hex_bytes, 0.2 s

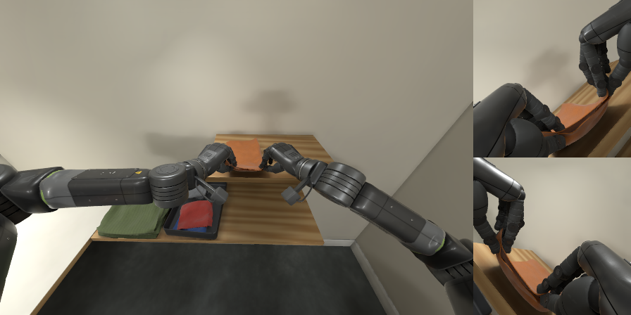R 89 312 397, -33 77 55, -39 -64 66, 0, tips 15 39 125, 25 46 124, 4 52 126, -12 47 122, -28 49 109. L -17 312 397, 33 76 55, -39 64 -66, 0, tips 17 -38 126, 23 -52 126, 4 -50 126, -13 -47 121, -28 -49 109. Base. Head 0 35. Camera 707, 0 58 81, 100 0 0

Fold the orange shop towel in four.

8028827608327FE807FFF8008008008008008008008008008008008008008008007F57727627DC7F5818FFF800800800800800800800800800800800800800800800800800800800800
